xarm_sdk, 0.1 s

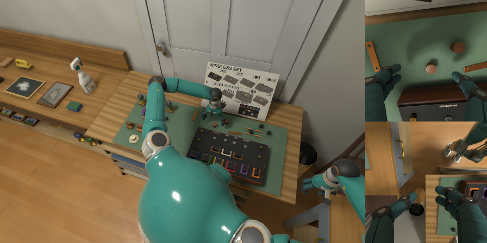R 394 -307 214, 1 0 -100, -48 88 0, 36, tips 0 -27 146, 12 26 147, -12 26 147. L 457 288 67, -1 0 -100, 29 -96 0, 101, tips 0 60 146, 12 -57 146, -12 -58 147. Base. Camera -109 -166 1118, 34 46 -82, 72 -68 -8
right.set_servo_cartesian([394.4, -306.8, 214.4, -179.9, 0.3, -151.4])
right.set_gripper_position(242)
right.move_thumb(0.0, -27.0, 145.5)
right.move_index(11.5, 26.0, 147.0)
right.move_middle(-11.5, 26.0, 147.0)
left.set_servo_cartesian([457.1, 288.3, 67.0, -180.0, 0.5, 17.0])
left.set_gripper_position(678)
left.move_thumb(0.0, 60.3, 145.6)
left.move_index(11.5, -56.7, 146.4)
left.move_middle(-11.5, -58.0, 146.5)
base.move(0.0, 0.0, 0.0)

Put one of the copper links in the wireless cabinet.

right.set_servo_cartesian([394.4, -306.8, 214.3, -179.9, 0.3, -151.4])
right.set_gripper_position(244)
right.move_thumb(0.0, -27.0, 146.0)
right.move_index(11.5, 26.4, 147.0)
right.move_middle(-11.5, 26.4, 147.0)
left.set_servo_cartesian([455.1, 300.2, 67.0, -180.0, 0.5, 17.5])
left.set_gripper_position(570)
left.move_thumb(0.0, 54.3, 145.6)
left.move_index(11.5, -43.7, 146.4)
left.move_middle(-11.5, -46.0, 146.5)
base.move(0.0, 0.1, 0.0)
